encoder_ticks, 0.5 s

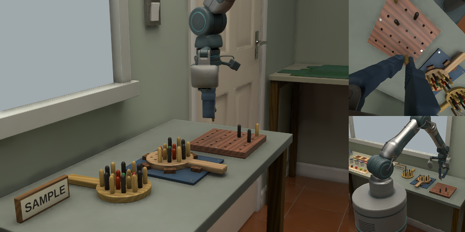R joints 23 50 92 -1 39 -35, 582 -241 920, -1 -1 -100, -20 98 0, 8. Torso joints 282. Base. Camera 235 839 1200, 37 -90 -25, -93 -38 -2
2314,2615,3092,2038,2488,1655,8,282,0,0,2048

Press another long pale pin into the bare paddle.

2189,2652,3006,2052,2532,1654,0,282,0,0,2048
